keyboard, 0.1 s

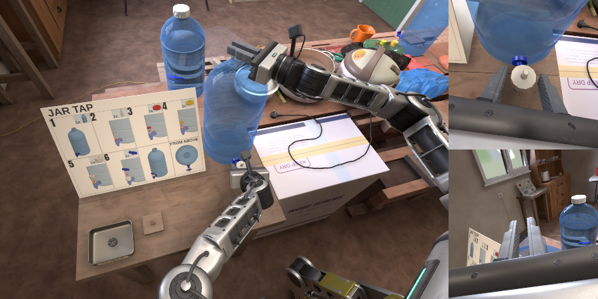R 53 344 546, -85 1 53, 53 0 85, 14. L 113 676 395, -9 65 76, 99 0 12, 48. Base. Camera 759, 7 82 56, 100 -8 0

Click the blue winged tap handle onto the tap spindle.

L> d2 f1 s13 q1
